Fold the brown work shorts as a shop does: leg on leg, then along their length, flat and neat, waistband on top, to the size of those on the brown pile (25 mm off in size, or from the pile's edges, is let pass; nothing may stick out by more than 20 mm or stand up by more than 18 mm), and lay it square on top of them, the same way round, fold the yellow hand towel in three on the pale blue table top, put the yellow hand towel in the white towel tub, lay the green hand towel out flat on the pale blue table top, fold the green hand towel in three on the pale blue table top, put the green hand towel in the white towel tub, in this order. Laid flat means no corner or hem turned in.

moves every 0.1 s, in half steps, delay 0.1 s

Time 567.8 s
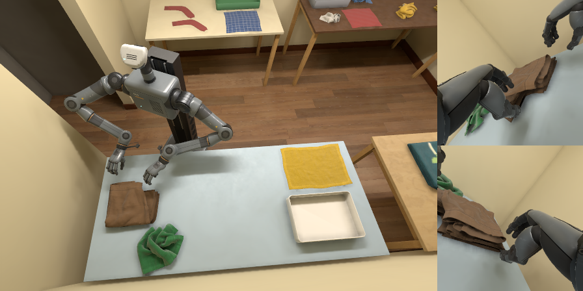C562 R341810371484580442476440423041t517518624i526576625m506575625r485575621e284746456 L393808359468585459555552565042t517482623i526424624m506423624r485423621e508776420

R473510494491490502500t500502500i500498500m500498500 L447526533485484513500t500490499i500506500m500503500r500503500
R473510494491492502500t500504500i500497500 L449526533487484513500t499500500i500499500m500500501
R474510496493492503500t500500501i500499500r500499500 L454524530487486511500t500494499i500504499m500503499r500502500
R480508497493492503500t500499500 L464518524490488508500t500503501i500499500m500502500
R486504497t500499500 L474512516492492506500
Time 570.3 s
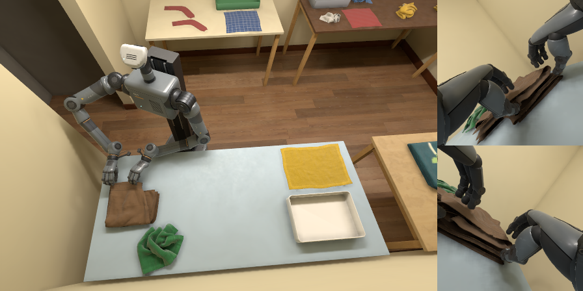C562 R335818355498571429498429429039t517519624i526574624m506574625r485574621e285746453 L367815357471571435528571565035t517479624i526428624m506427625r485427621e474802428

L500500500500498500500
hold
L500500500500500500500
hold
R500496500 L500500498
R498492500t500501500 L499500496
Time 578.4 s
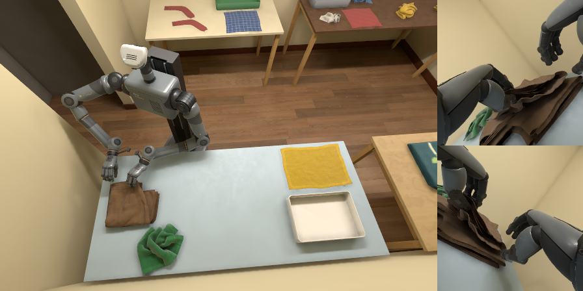C562 R336812360498571429498429429037t517520624i526573624m506573625r485574621e283742457 L367807349472571435528571565000t518457621i525441625m506441624r487447621e473801423

hold
L501494496502500499500
L499486494
L497474487504500499500
L496466483504498499500
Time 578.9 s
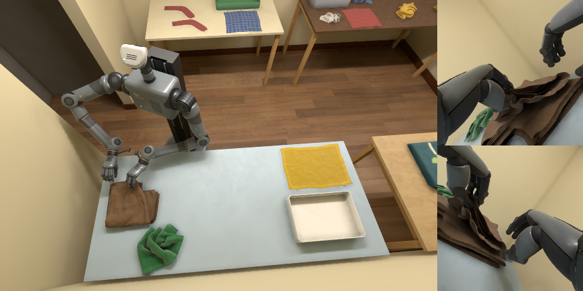C562 R336812360498571429498429429037t517520624i526573624m506573625r485574621e283742457 L367804347472572437529569566000t518457621i525441625m506441624r487447621e472801422

L496462481505498497500
L499462479505500497500
L497462479505500497500
L498464481507500497500i498520492e488490473
L497470487504500499500
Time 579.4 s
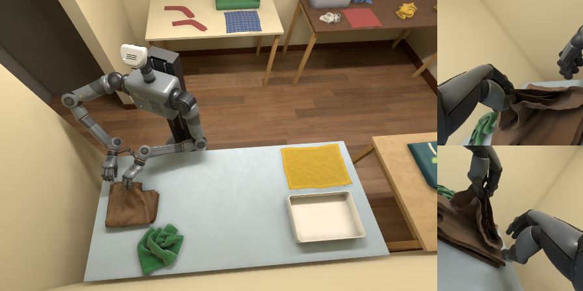C562 R336812360498571429498429429037t517520624i526573624m506573625r485574621e283742457 L366795342474576440530565570000t518457621i525441625m506442624r487447621e468799416

L498482491
L499490496m500511496r500501499
hold
Lm500511495r500501500
Lt503474487i498520491
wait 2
R502496500t500499500i500501500m500501500
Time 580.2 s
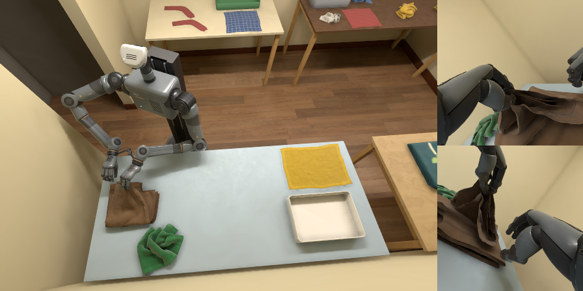C562 R336812360498571429498429429037t517520624i526573624m506573625r485574621e283742457 L366792341475576441530564570000t518458621i525442625m506442625r487448621e467799415

R506494499t500497500i500503500m500503500r500502500
R511492496
R516490493r500502500
R520488492t500497500i500503500m500503500r500503500
R521490488i500502500
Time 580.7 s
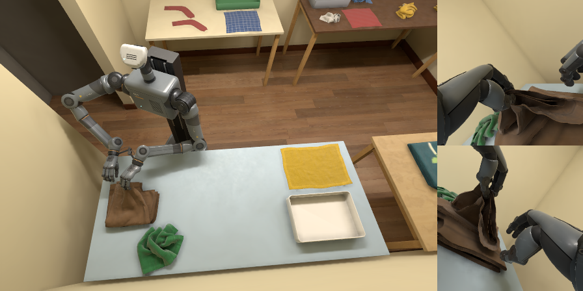C562 R339809358498571429498429429044t517517624i526577624m506577625r485577621e283742455 L366792341475576441530564570000t518458621i525442625m506442625r487448621e467799415

R518494486t500496500i500504500m500504500r500504500
R514496483
R513498478
R512500476e512502476
R510502476
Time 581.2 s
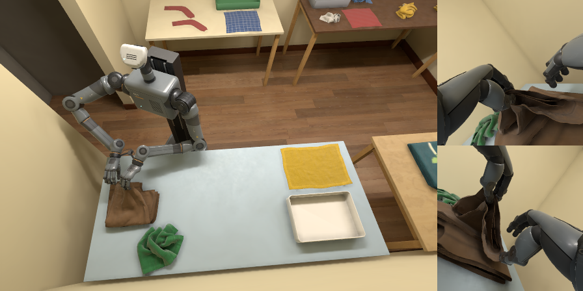C562 R343809353498571429498429429051t517513624i527581624m506581625r484581621e286743450 L366792341475576441530564570000t518458621i525442625m506442625r487448621e467799415

R504502474
R502504474
R500504475
R501506480
R500504482
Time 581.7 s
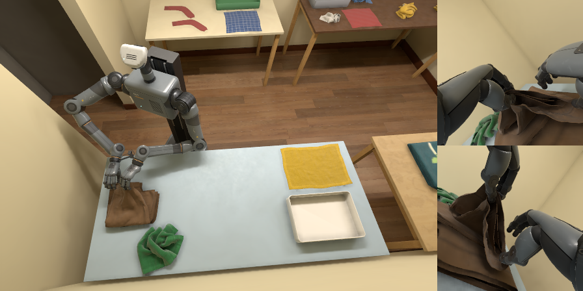C562 R344810346498571429498429429051t517513624i527581624m506581625r484581621e288745446 L366792341475576441530564570000t518458621i525442625m506442625r487448621e467799415

R499502487
R499502494
hold
R498500500
hold
